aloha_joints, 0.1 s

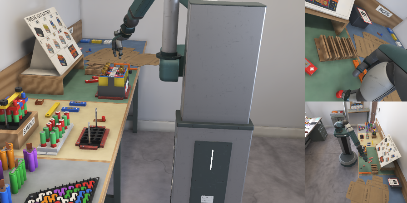R joints -37 59 75 10 0, 615 434 942, -1 0 -100, 80 59 -1, 20, tips 15 23 124, 15 71 126, 6 44 74. Torso joints 746. Base. Camera -1255 207 1431, 93 1 -37, 3 -100 4
[-0.641, 1.037, 1.301, 0.167, 0.006, 0.21, 0.015, 0.023, 0.124, 0.015, 0.071, 0.126, 0.006, 0.044, 0.074, 0.746, 0.000, 0.000, 0.000]

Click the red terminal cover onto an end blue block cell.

[-0.614, 1.166, 1.194, 0.134, -0.001, 0.21, 0.015, 0.023, 0.124, 0.015, 0.071, 0.126, 0.006, 0.044, 0.074, 0.746, 0.000, 0.000, 0.000]
